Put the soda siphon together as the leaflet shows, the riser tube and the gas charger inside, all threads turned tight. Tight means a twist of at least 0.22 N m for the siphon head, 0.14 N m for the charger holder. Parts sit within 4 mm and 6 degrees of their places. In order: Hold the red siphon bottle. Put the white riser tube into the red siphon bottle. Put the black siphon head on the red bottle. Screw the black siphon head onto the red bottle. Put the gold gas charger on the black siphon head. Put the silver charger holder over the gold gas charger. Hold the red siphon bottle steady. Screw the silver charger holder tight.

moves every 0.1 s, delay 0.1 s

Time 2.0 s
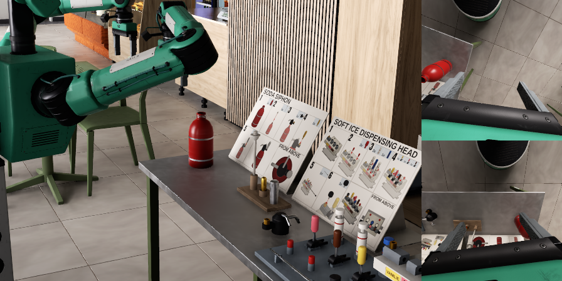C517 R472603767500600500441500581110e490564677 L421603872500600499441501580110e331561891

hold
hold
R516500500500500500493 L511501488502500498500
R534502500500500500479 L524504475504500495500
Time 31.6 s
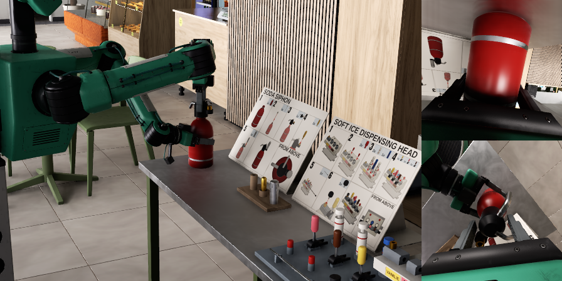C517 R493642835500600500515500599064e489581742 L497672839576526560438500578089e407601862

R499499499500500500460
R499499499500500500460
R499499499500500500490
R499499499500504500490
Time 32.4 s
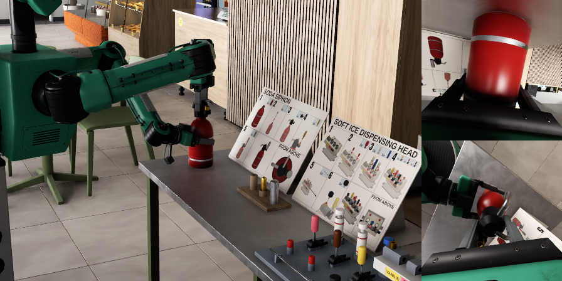C517 R493642835500600500545500589049e489581742 L497672839576526560438499578089e407601862

R499500499500555500500
R499500499500555500500
R499500499499556500500e495492505
R499500499499556500500
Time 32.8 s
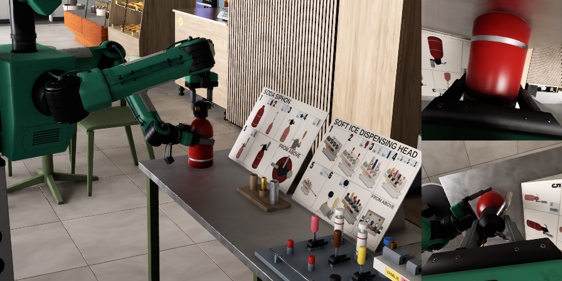C517 R493642835500600500595500530049e488578742 L497672839576526560438499578089e407601861

R499500499500556499500
R499500499500555499500
R499500499499555500500
R500500499499555500500
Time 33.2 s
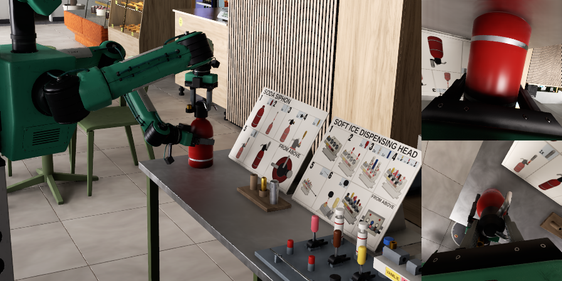C517 R493642835500600500587500451049e487574742 L497672839576526560438499578089e407601861

R499500499499556500500e494492505
R499500499499556499500
R499500499499555499500
R500500498499555499500
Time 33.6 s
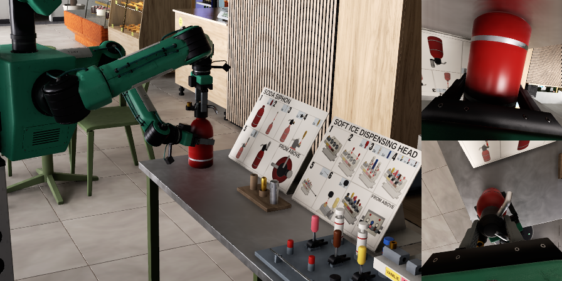C517 R493642835500600500525501403049e485570743 L497672839576526560438499578089e407601861

R500500498499556500500
R500500498499556500500e492491507
R500500498499555500500
R499500498499555500500
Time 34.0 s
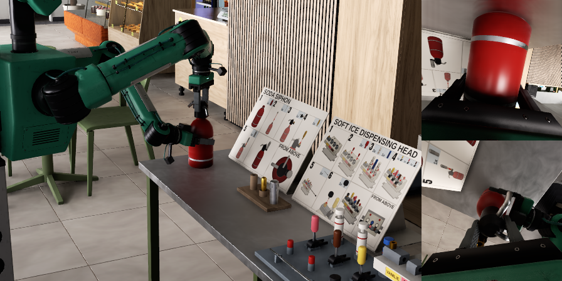C517 R493642835500600501456501410049e483565744 L497672839576526560438499578089e407601861

R499500498499556500500
R499500498499552500500
R500500498499533500500
hold
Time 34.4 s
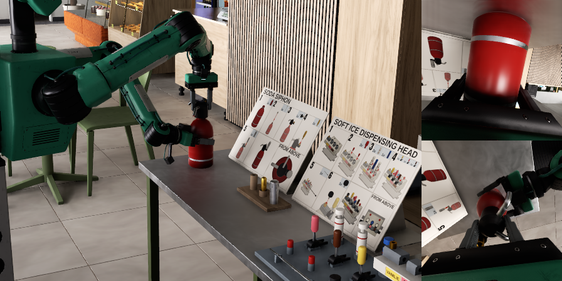C517 R493642835500600501402500478049e479560746 L497672839576526560438499578089e407601861

R500500498499502500500
hold
hold
R499500498499499500515
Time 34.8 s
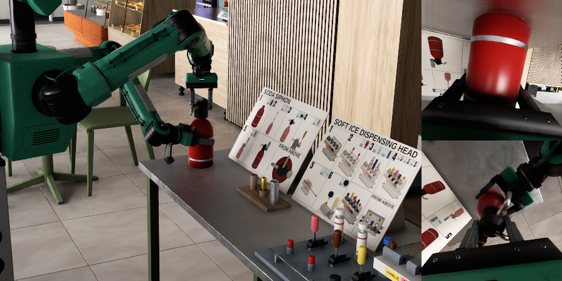C517 R493642835500600501401500490049e478559747 L497672839576526560438499579089e407601861

hold
hold
R499498500500500500500
R499494500
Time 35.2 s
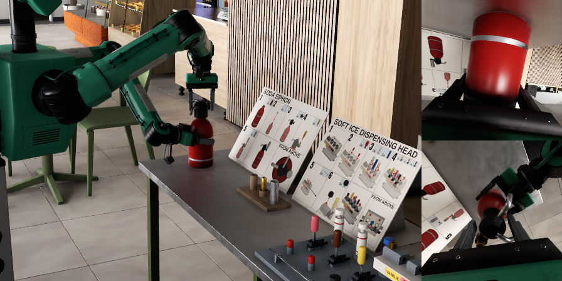C517 R493643835500600500401500489064e479560747 L497672839576526560438500578089e407601862

R499476500
R499459500500498500500
R499467500500489500500 L499499500500500499500
R499486500500477500500
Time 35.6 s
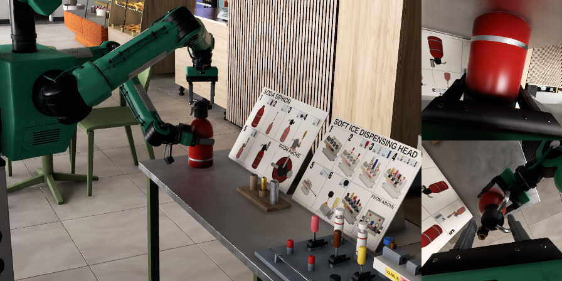C517 R493634835500600500401500488064e477556745 L497672839576526560438500578089e407601862

R499499500500462500500 L499499500
R499501500500451500500
R499500499500445500500e507512500
R498499499500444500500
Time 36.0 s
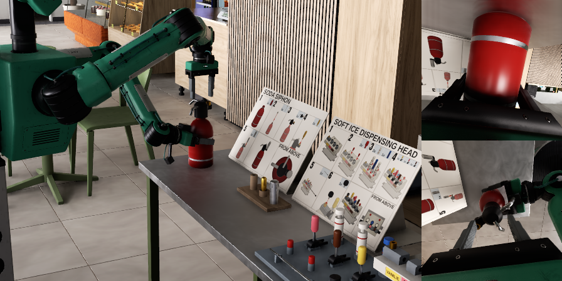C517 R493631835500600500413500450064e479558744 L497672839576526560438500578089e407601862

R498499499500445500500
R498499500500445500500
R499499500500445500500
R499499500500445500500
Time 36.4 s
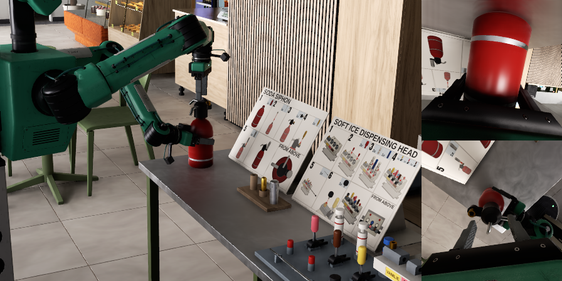C517 R493631835500600500476500403064e482563743 L497672839576526560438500578089e407601862

R499500499500444500500
R499499500500444500500
R498499500500445500500e503510501
R498499500501445500500
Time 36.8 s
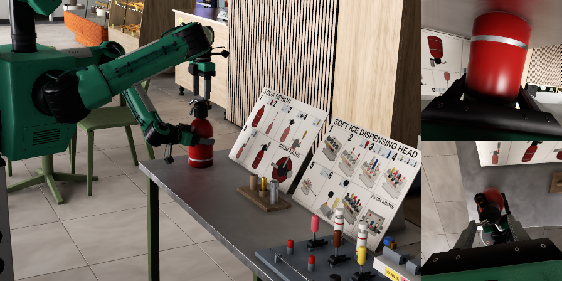C517 R494631835500600500554500416064e485568742 L497672839576526560438500578089e407601862

R498499499500445500500
R499499499500445500500
R499499500500444500500
R499499500500444500500
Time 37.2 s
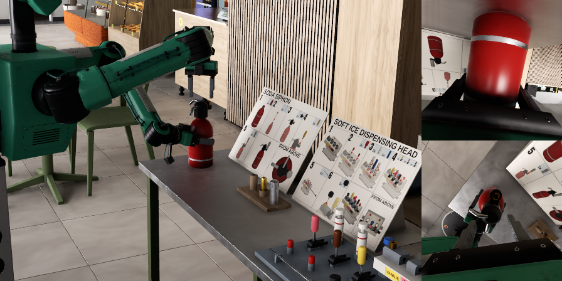C517 R493631835500600500600500491064e487571742 L497672839576526560438500578089e407601862

R498500500500445500500e501508503
R499499500500445500500
R499499499500445500500
R499499499500445500500
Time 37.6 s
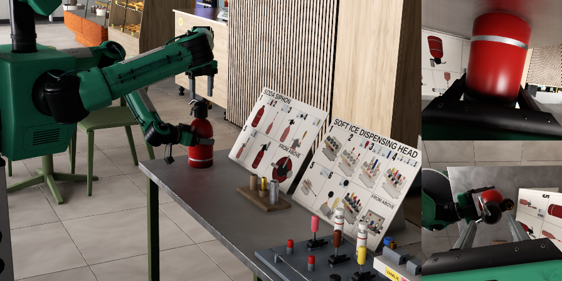C517 R493631835500600500582500558064e488574742 L497672839576526560438500578089e407601862

R498499500500444500500
R498499500500446500500
R499499500500456500500
R499502499499468500500
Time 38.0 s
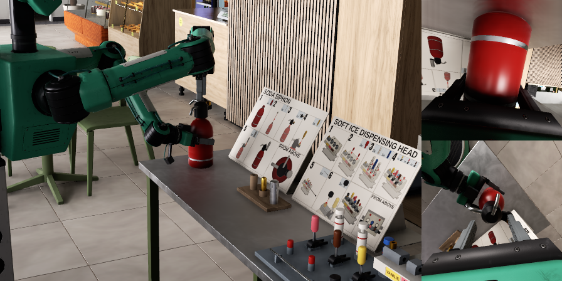C517 R493631835500600500515500599064e489578741 L497672839576526560438500578089e407601862

R499516499500483500500e501508502
R498530499500494500500
R499529499
R499519500
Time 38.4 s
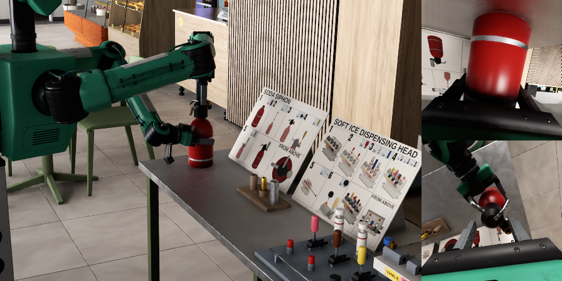C517 R493637835500600500475500597064e490581741 L497672839576526560438500578089e407601862

R498507500
hold
hold
R499499499500500500460
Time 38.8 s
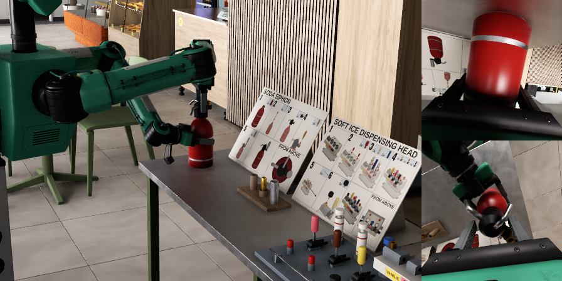C517 R493643835500600500475500597064e490584742 L497672839576526560438500578089e407601862

R499499499500500500460
R499499500500500500460
R499499499500500500490
R499499499500504500490
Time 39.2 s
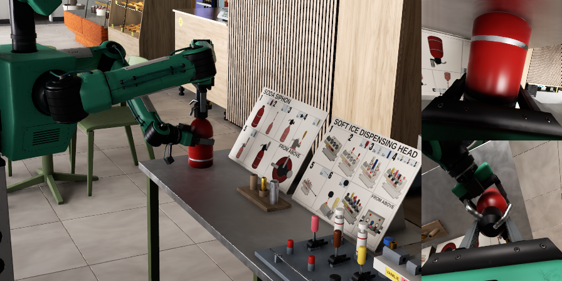C517 R493643835500600500475500597049e490584742 L497672839576526560438500578089e407601862

R499499499500522500490
R499499499500542500500
R499499499500553500500
R499499499500555500500
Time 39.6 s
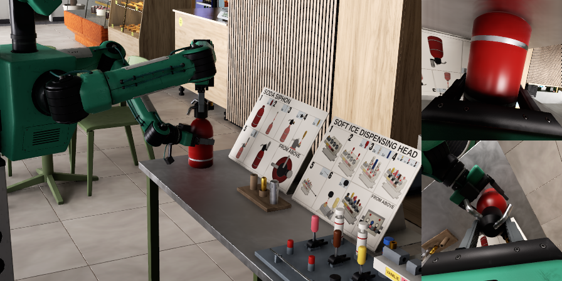C517 R493643835500600500506500600049e490583741 L497672839576526560438500578089e407601862

R499499499500555500500e497494504
R499499499499555500500
R499499499499555500500
R499499499499555499500
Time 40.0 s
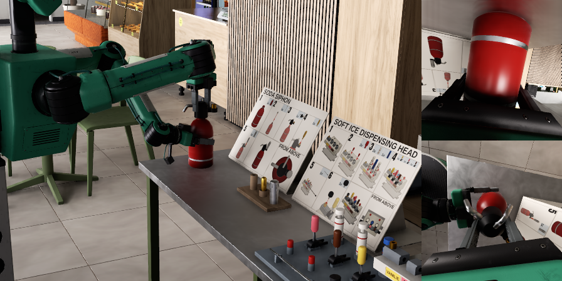C517 R493643835500600501569500572049e489581742 L497672839576526560438500578089e407601862

R499499499499555500500
R499499499499555500500
R499499499500555500500e496492504
R499500499500555500500
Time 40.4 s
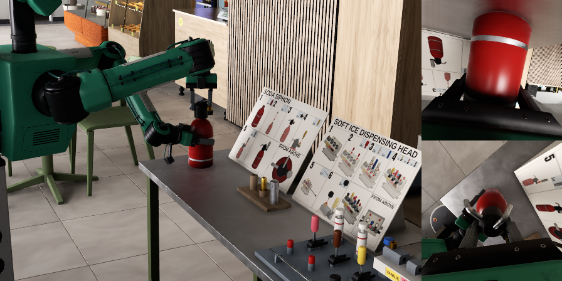C517 R493643835500600500600500490049e488578742 L497672839576526560438500579089e407601862

R499500499500555500500
R499500499499556500500
R499500499499556500500
R499500499500555500500
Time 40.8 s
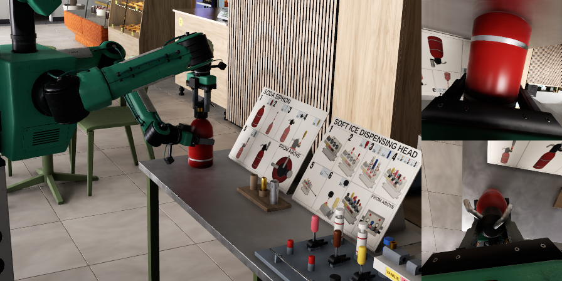C517 R493643835500600500562500421049e487574743 L497672839576526560438500579089e407601862

R500500499500555500500e494490505
R500500499500555500500
R499500499499555499500
R499500499499555499500
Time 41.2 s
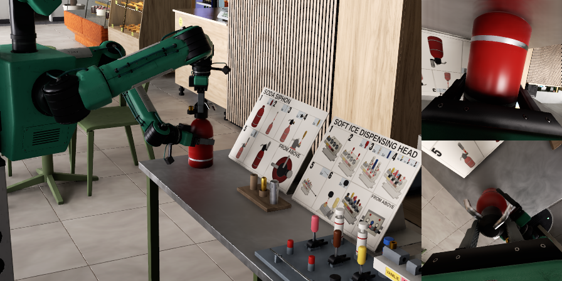C517 R493643835499600501486500401049e485570743 L497672839576526560438499579089e407601861

R500500498499555500500
R500500498499555500500
R500500498499555500500
R499500498499551500500
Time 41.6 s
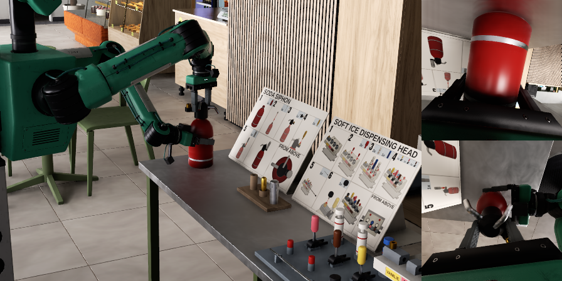C517 R493643835500600501425500433049e483566745 L497672839576526560438499579089e407601861

R499500498499533500500
R499500498499513500500
hold
R500499498
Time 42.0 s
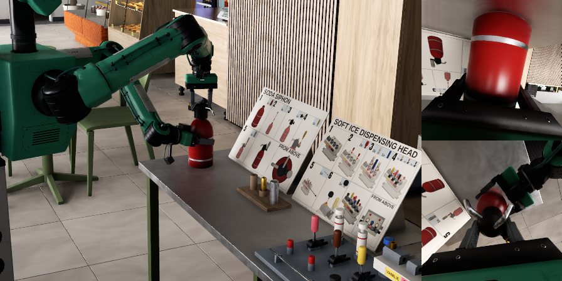C517 R493643835500600501401500487049e481563746 L497672839576526560438500579089e407601861

R500499498499499500515
hold
hold
hold
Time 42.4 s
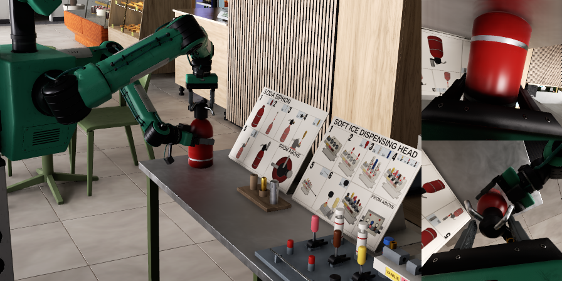C517 R494643835500600500401500487064e481563746 L497672839576526560438500578089e407601862

R498496500
R498477500
R499459500500498500500
R499466500500489500500
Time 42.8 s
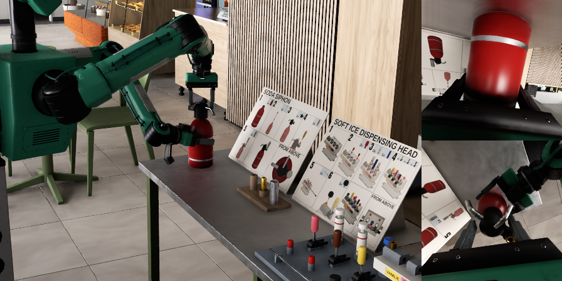C517 R493642835500600500401500486064e480561745 L497672839576526560438500578089e407601862

R499486500500476500500
R499499500500461500500
R499501499500450500500
R498500499500444500500
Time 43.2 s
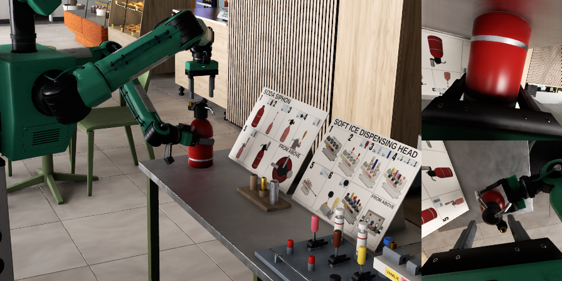C517 R493631835500600500411500455064e481560744 L497672839576526560438500578089e407601862

R498499500500443500500
R499499500500443500500e505512501
R499499499500443500500
R498499500500443500500
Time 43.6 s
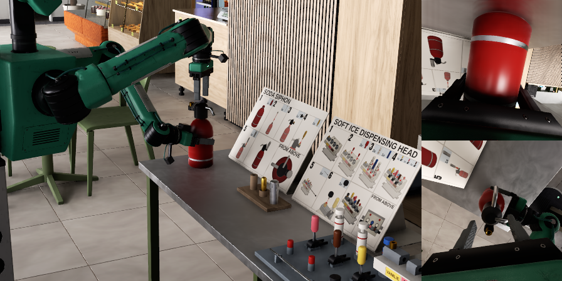C517 R493631835500600500462500407064e483565743 L497672839576526560438500578089e407601862

R499499500500443500500
R499500500500443500500
R499499500501443500500
R498499499500443500500e502508501
